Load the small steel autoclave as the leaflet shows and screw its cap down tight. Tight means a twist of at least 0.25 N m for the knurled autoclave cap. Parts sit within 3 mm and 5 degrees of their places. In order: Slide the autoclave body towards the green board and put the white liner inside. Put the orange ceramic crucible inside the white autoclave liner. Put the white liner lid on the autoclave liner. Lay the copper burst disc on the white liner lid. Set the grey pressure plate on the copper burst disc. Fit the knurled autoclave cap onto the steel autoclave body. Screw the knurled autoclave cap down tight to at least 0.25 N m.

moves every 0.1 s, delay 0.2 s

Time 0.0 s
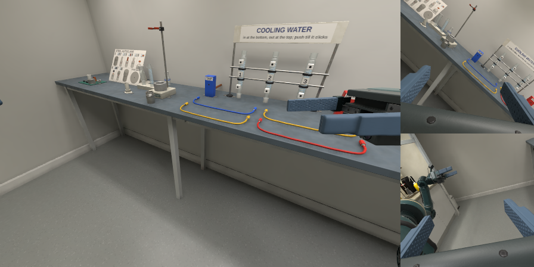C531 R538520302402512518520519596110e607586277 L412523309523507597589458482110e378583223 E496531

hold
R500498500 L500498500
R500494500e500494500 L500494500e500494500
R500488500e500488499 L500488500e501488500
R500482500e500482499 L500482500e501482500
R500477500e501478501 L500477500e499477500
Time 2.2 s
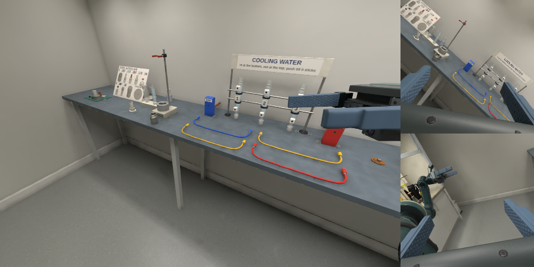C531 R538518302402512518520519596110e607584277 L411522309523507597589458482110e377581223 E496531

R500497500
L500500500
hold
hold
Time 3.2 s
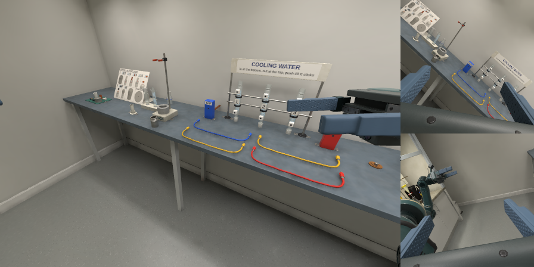C531 R538520302402512518520519596110e607586277 L412523309523507597589458482110e378583223 E496531

B503506498
B504507497
B504508497
B505509497
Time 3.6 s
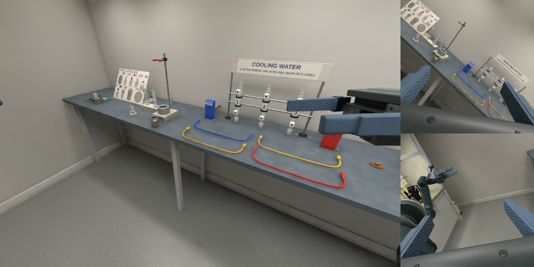C531 R538520302402512518520519596110e607586277 L412523309523507597589458482110e379583223 E496531

B505510497
B506511497
B507512496
B508514495
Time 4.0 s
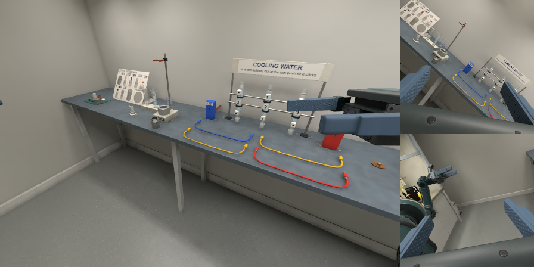C531 R538520302402512518520519596110e607586277 L412523309523507597589458482110e378583223 E496531

B508515495
B508516495
B509517494
B510518494
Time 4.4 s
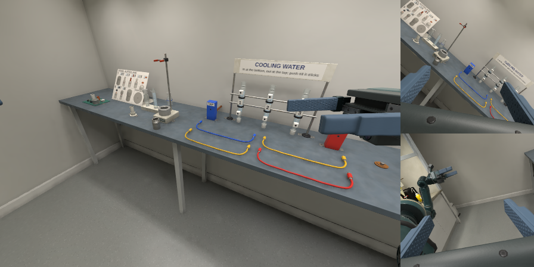C531 R538520302402512518520519596110e607586277 L412523309523507597589458482110e378583223 E496531

B511518494
B511520494
B511521493
B512522492
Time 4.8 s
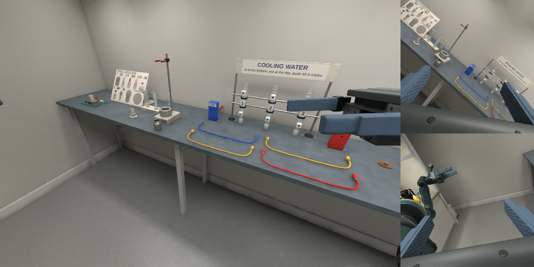C531 R538520302402511518520519596110e608586276 L412523309523507597589458482110e379583222 E496531

B513523492
B513524492
B513524492
B514525492
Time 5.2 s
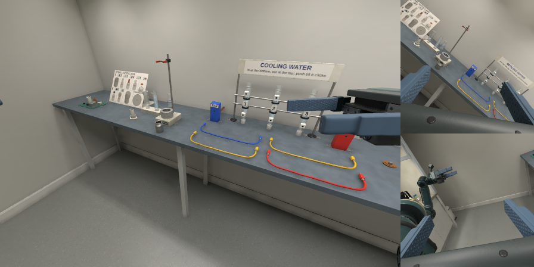C531 R538520302402512518520519596110e607586276 L412523309523507597589458482110e378583223 E496531

B515527491
B516528491
B516528491
B516529490
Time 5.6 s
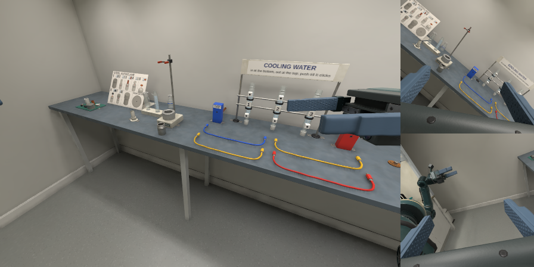C531 R538520302402512518520519596110e608586276 L412523309523507597589458482110e380583222 E496531

B516530489
B517531490
B518532490
B518532489
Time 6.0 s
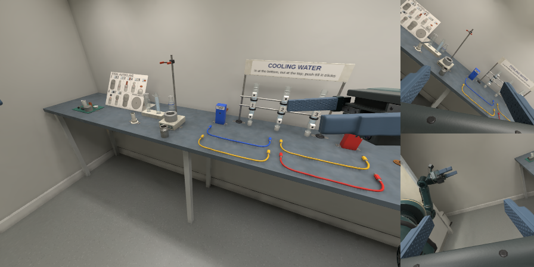C531 R538520302402512518520519596110e608586276 L412523309523507597589458482110e380583222 E496531

B518533489
B519534489
B519535488
B519535488
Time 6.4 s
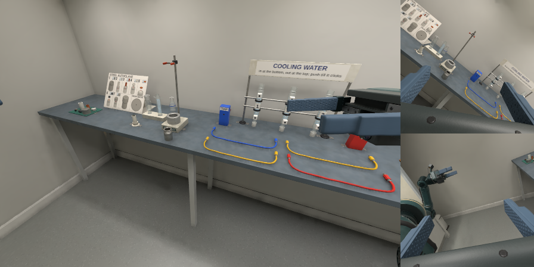C531 R538520302402511518520519596110e606586277 L412523309523507597589458482110e378583223 E496531

B520536488
B521536488
B520536488
B521537487
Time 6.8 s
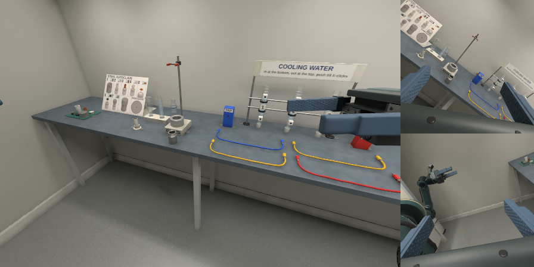C531 R538520302402512518520519596110e607586277 L412523309523507597589458482110e378583223 E496531

B521538487
B521539487
B521539487
B522539487
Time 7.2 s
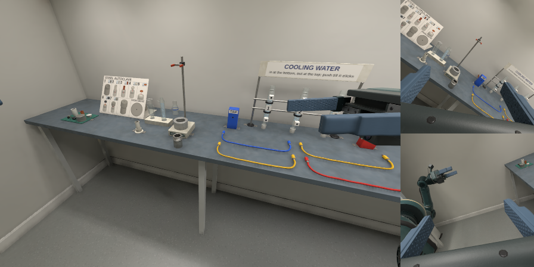C531 R538520302402512518520519596110e609586276 L412523309523507597589458482110e380583221 E496531

B522539487
B522540487
B523540487
B523540486
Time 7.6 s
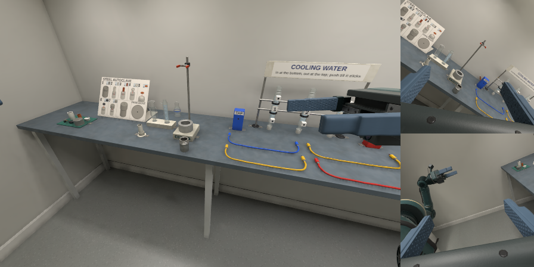C531 R538520302402512518520519596110e606586277 L412523309523507597589458482110e378583223 E496531

B523540486
B522541486
B523542487
B523541487
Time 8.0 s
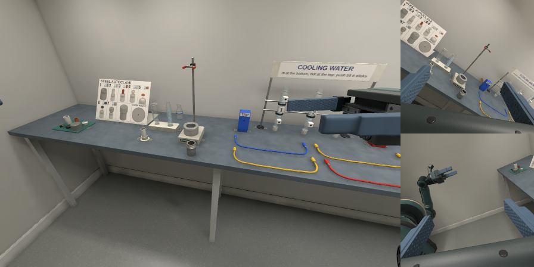C531 R538520302402511518520519596110e609586276 L412523309523507597589458482110e380583221 E496531

B523541486
B523541486
B523541486
B523541486
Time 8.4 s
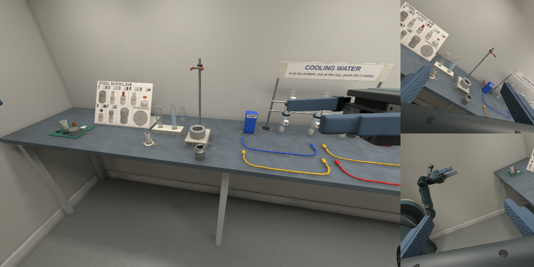C531 R538520302402511518520519596110e606586277 L412523309523507597589458482110e378583223 E496531

B523541486
B523541486
B523542486
B523542486
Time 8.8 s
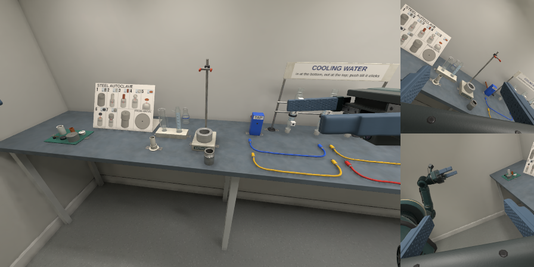C531 R538520302402511518520519596110e606586277 L412523309523507597589458482110e378583223 E496531

B523541487
B523541487
B522540487
B522540486
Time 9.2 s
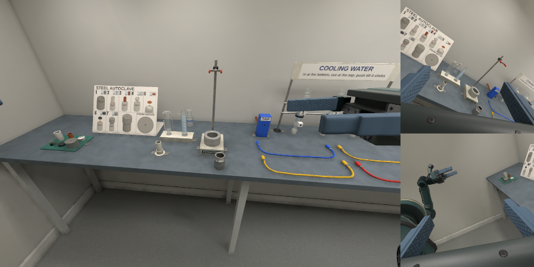C531 R538520302402511518520519596110e609586276 L412523309523507597589458482110e380583221 E496531

B522540486
B523540487
B523540487
B522539487
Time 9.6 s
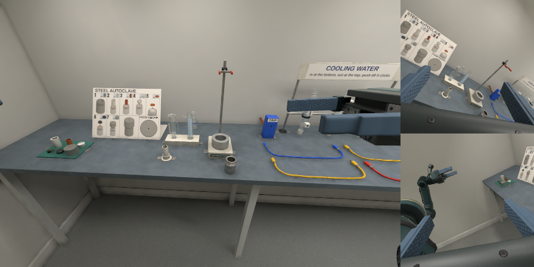C531 R538520302402512518520519596110e609586276 L412523309523507597589458482110e380583221 E496531

B521538487
B521537487
B521537487
B520537488
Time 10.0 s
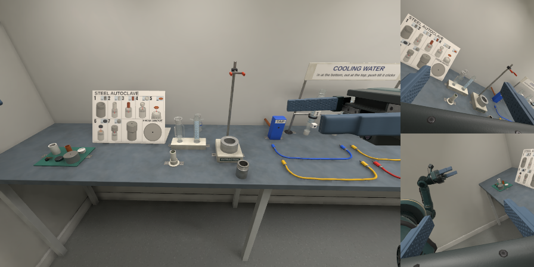C531 R538520302402512518520519596110e608586276 L412523309523507597589458482110e380583221 E496531

B520537488
B520536488
B520536488
B519535488
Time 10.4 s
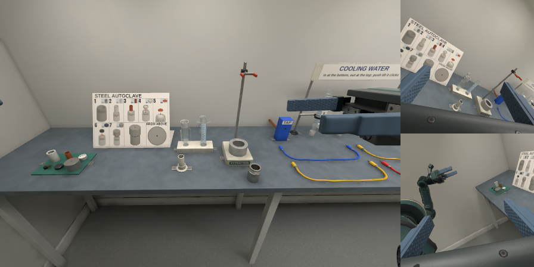C531 R538520302402512518520519596110e607586277 L412523309523507597589458482110e378583223 E496531

B519534488
B519533489
B518533489
B518533489
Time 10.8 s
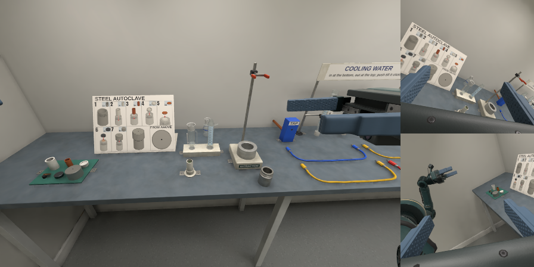C531 R538520302402512518520519596110e607586277 L412523309523507597589458482110e378583223 E496531

B517532490
B517530490
B517529490
B516529490
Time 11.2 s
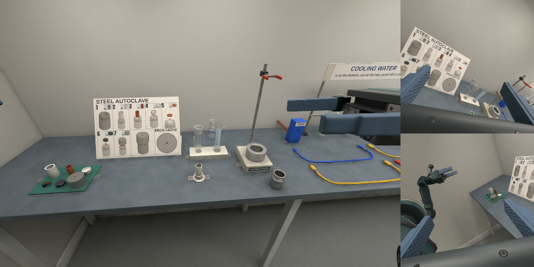C531 R538520302402512518520519596110e608586276 L412523309523507597589458482110e380583222 E496531

B516529491
B515528491
B515526491
B514525491
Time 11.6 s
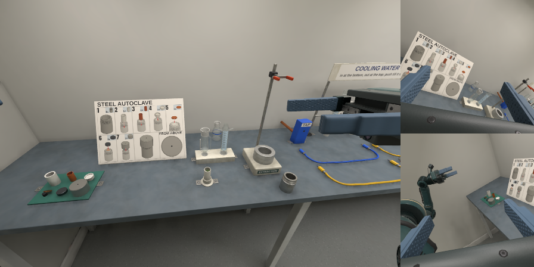C531 R538520302402512518520519596110e607586277 L412523309523507597589458482110e378583223 E496531

B514525492
B513524492
B512523492
B512521493
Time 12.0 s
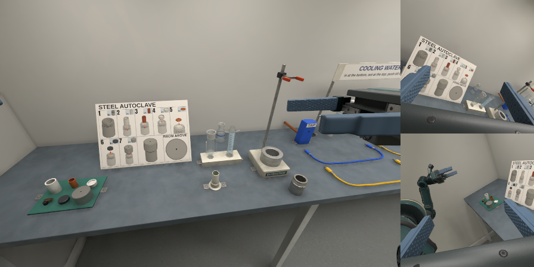C531 R538520302402512518520519596110e608586276 L412523309523507597589458482110e380583222 E496531

B511520493
B511520494
B510519494
B510517494
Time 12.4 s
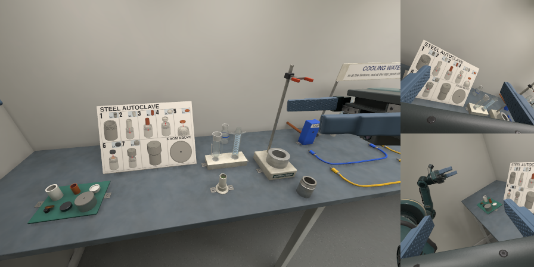C531 R538520302402512518520519596110e608586276 L412523309523507597589458482110e379583222 E496531

B509516494
B508516495
B508515495
B507513496
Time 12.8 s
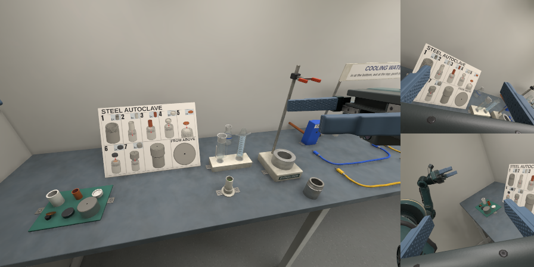C531 R538520302402512518520519596110e607586276 L412523309523507597589458482110e379583222 E496531

B507512496
B506511496
B505510496
B505509497
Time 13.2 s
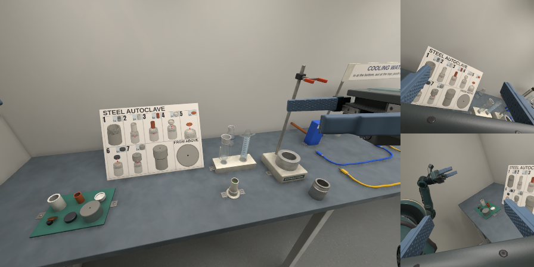C531 R538520302402512518520519596110e606586277 L412523309523507597589458482110e378583223 E496531

B504508498
B504506498
B503505498
B502504499
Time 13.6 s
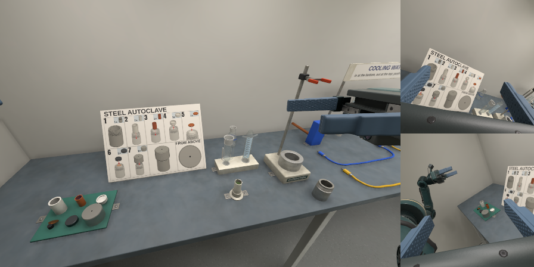C531 R538520302402512518520519596110e607586277 L412523309523507597589458482110e378583223 E496531

B501503499
hold
hold
hold
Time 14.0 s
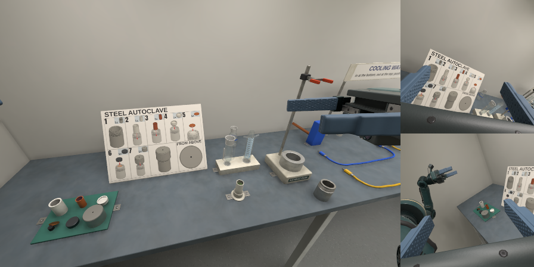C531 R538520302402512518520519596110e607586277 L412523309523507597589458482110e378583223 E496531

hold
hold
E499510
E496534
E493559
